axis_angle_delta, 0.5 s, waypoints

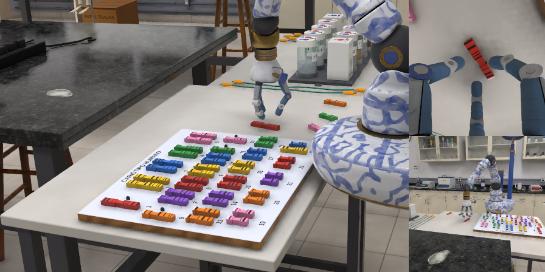R 428 -226 899, 0 -1 -100, 96 29 -1, 41, tips 0 -28 146, 25 14 146, -25 14 147. Base. Camera -136 1454 1506, 38 -85 -35, -92 -39 -5

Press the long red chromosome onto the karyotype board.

position: 0.7 -0.3 -1.9; rotation: -0.90 -0.19 0.40 0.1; gripper: 4.1; thumb: 0.0 0.1 0.0; index: 0.0 0.0 0.0; middle: 0.0 0.0 0.0
base: 0.0 0.0 0.0
